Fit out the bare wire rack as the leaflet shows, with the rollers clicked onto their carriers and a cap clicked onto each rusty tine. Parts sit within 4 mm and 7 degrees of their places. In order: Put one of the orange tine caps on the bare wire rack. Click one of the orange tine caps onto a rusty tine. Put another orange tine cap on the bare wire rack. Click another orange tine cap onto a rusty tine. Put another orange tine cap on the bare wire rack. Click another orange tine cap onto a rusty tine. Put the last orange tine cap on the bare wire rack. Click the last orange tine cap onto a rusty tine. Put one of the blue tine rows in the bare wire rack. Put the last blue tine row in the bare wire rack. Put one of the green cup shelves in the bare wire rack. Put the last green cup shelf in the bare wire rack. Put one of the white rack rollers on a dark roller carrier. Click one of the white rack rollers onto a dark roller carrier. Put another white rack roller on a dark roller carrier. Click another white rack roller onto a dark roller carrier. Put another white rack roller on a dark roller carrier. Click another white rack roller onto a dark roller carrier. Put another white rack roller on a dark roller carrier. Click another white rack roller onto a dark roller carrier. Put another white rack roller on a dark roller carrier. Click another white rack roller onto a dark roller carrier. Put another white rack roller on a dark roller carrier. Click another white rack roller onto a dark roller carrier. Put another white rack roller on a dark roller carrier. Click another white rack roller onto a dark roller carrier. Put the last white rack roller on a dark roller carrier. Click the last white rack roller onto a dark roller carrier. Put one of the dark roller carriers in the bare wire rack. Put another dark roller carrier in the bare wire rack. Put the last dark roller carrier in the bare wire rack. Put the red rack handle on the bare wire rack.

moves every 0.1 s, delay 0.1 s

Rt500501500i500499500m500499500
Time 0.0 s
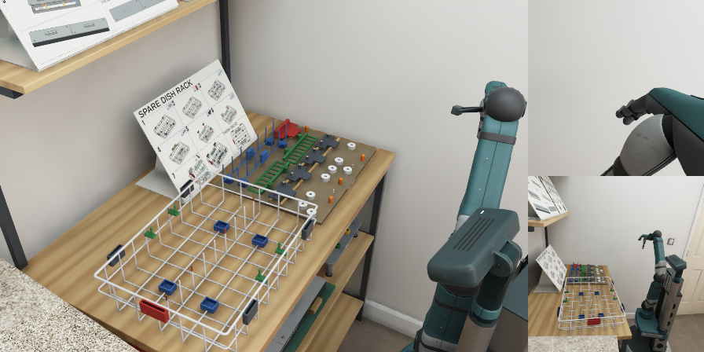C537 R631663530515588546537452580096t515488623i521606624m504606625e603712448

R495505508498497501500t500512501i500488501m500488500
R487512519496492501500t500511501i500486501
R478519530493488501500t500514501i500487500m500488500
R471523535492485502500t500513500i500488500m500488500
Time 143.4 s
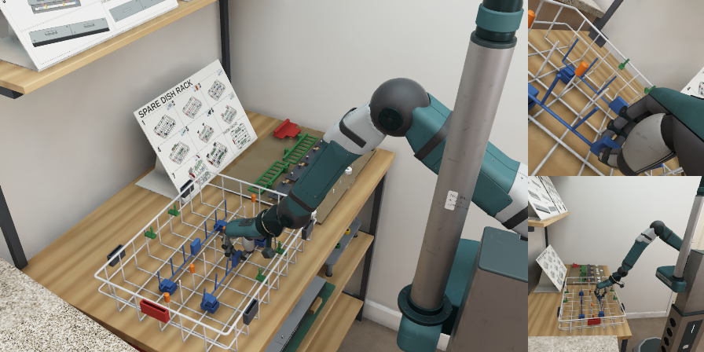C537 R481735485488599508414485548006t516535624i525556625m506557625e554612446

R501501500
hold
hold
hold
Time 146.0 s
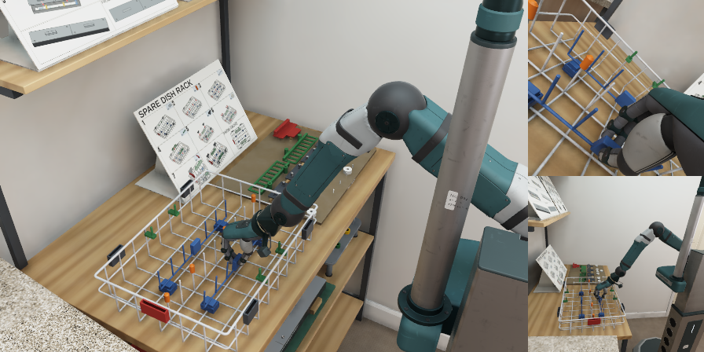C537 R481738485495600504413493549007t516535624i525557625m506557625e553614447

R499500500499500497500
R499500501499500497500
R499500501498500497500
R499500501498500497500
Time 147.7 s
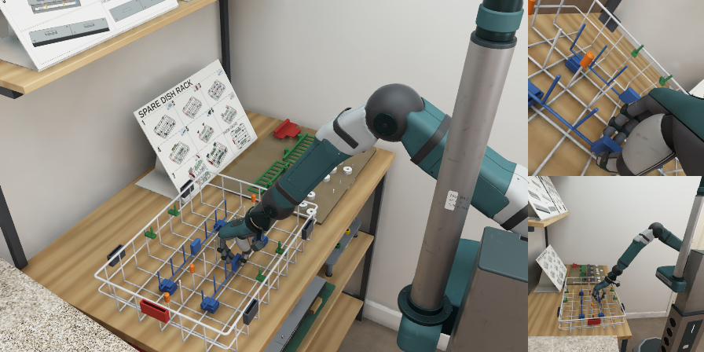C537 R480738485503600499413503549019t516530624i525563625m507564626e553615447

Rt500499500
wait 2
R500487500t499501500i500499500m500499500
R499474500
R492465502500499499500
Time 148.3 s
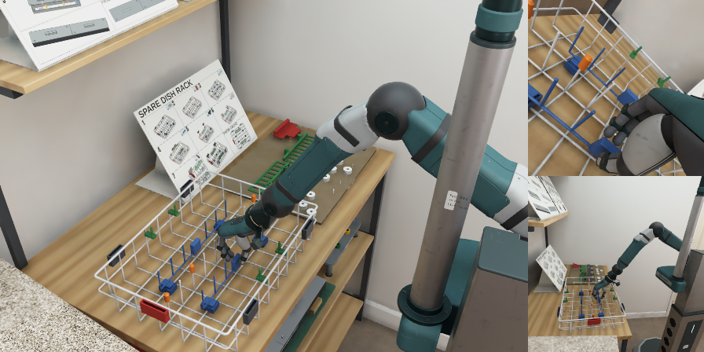C537 R480737485503600499413503549019t516529624i524564625m507564626e553614447

R483464505500497498500
R471468509501496497500
R464474510501495497500
R465481509501495497500
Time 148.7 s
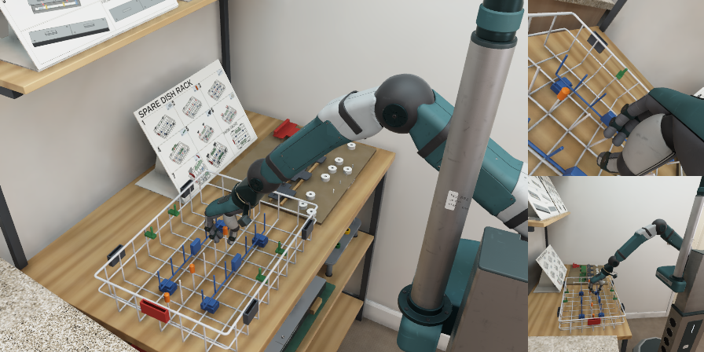C537 R472721488506600500411505545018t515530624i524563625m507563626e555609445

R472486507501496498500
R484492504
R494496501
R500499500500500500500
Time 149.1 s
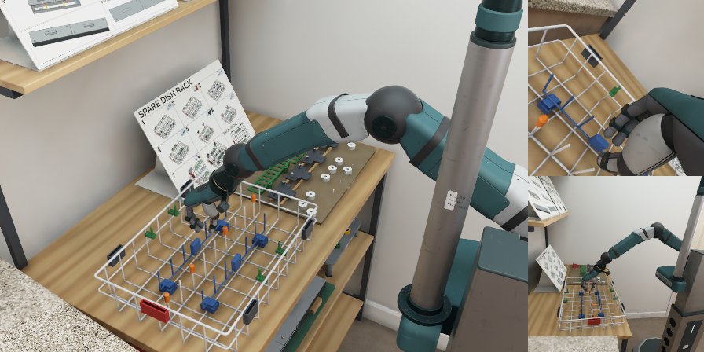C537 R462717490508600501409507541017t515530624i524563625m507563626e552615445

hold
R500500500
R500500500
B504500500
B512500499
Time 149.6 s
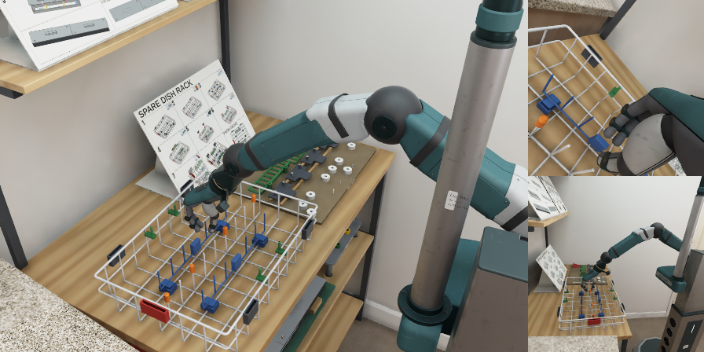C537 R462716490508600501409507541017t515530624i524563625m507563626e551615445

R501500501 B521500497
B530500495
B539500493
B547500493
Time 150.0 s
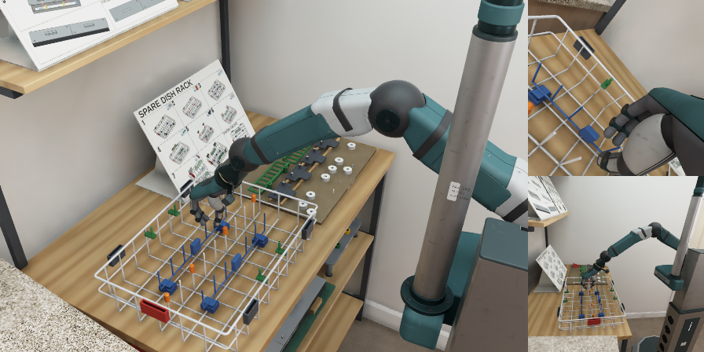C537 R466716498508600501409507542017t515530624i524563625m507563626e555615453

B553500491
B559499490
B564499489
B569499491
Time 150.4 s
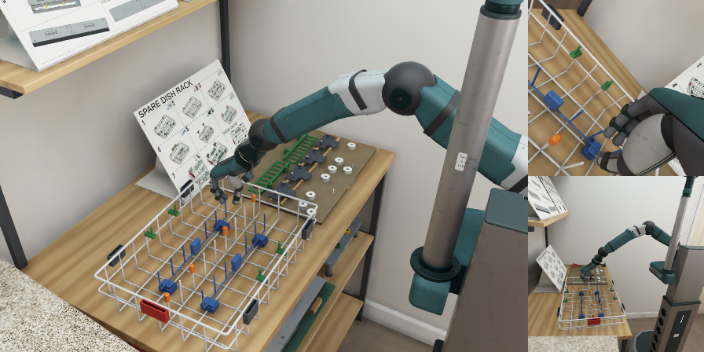C537 R475716517508600501410507544017t515530624i524563625m507563626e565615473

B572499491
B574499489
B575499489
B575499490
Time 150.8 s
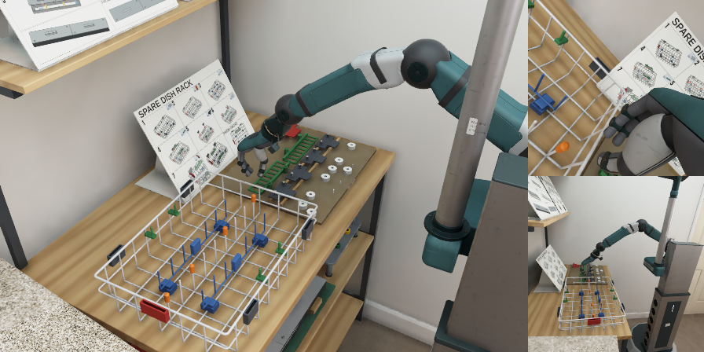C537 R493716551508600501412507547017t515530624i524563625m507563626e580615501

B573499490
B570499490
B567499490
B562500491
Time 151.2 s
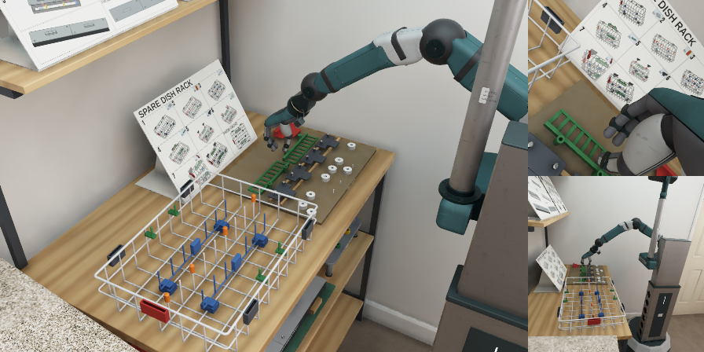C537 R509716578508600501413507549017t515530624i524563625m507563626e596615529

B556500492
B550500493
B543500493
B535500494
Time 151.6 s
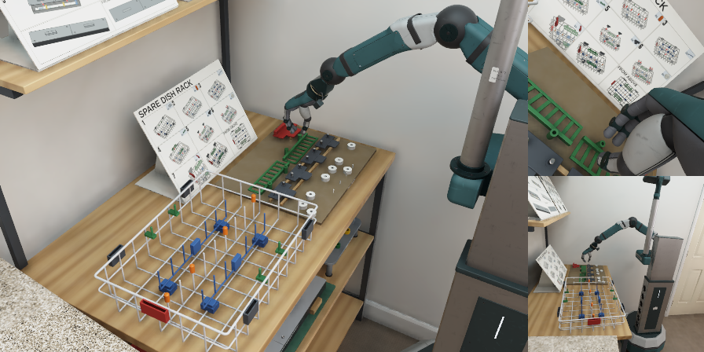C537 R526716606508600500415507552017t515530624i524563625m507563626e609615551

B526500495
B517500497
B508500499
hold
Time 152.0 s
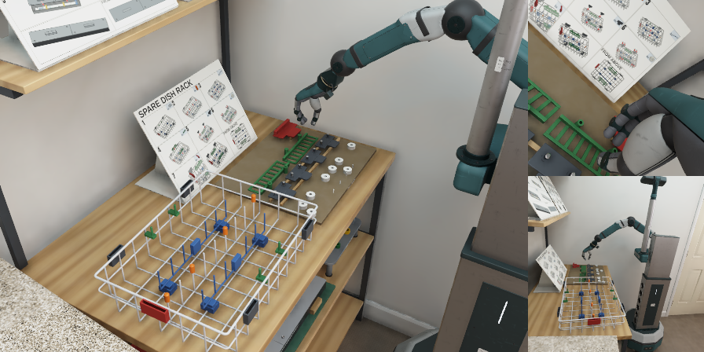C537 R533716617508600500415507553017t515530624i524563625m507563626e616615561

hold
hold
hold
R494512504
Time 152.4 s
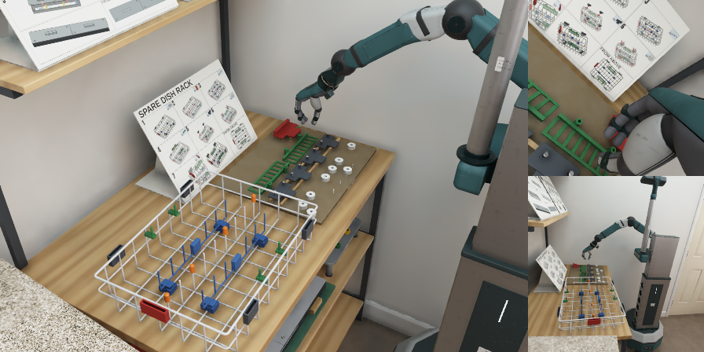C537 R534716618508600500415507553017t515530624i524563625m507563626e617615562

R486525508
R481536512
R481537513
R484533511
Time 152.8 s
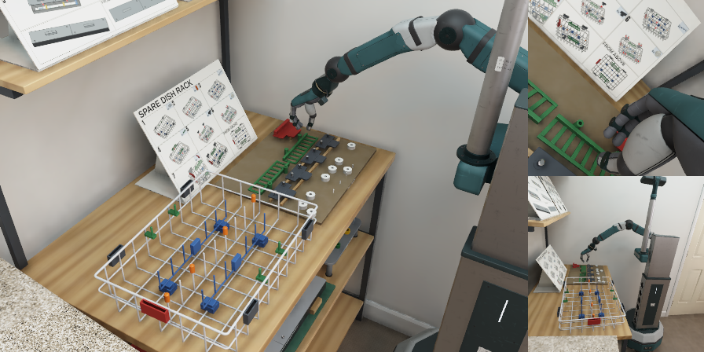C537 R529725621509600500415507553017t515530624i524563625m507563626e613625564

R487526509501499501500
R492516506
hold
hold
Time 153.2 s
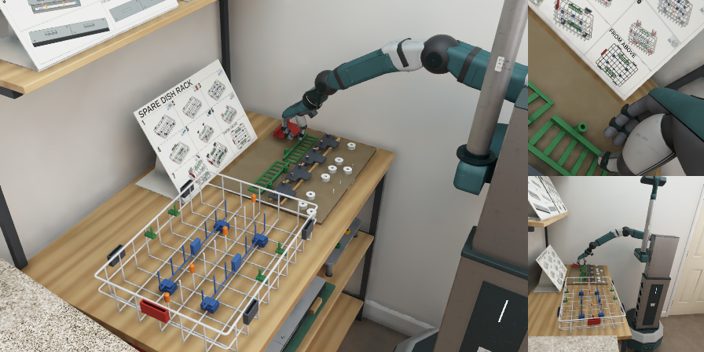C537 R523736625509600500415507552017t515530624i524563625m507563626e609640567

R500499499500500500500
hold
hold
R500509500
